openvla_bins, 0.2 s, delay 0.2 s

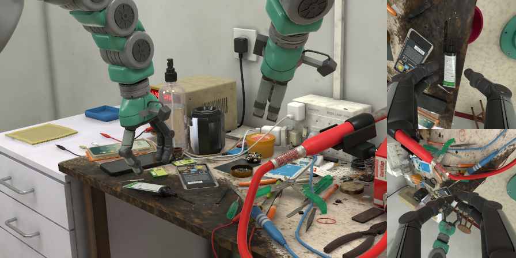R 129 -43 1088, -9 66 75, -33 69 -64, 22, tips 0 -20 145, 12 19 147, -12 19 147. L -88 66 1316, 16 91 37, -70 37 -61, 46, tips 0 32 145, 12 -31 147, -12 -31 147. Camera 505, -4 -96 -28

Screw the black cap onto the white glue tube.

128 128 128 128 128 128 46 128 128 128 128 128 128 128 128 128 120 111 117 135 132 117 93 128 128 128 128 128 128 128 128 128
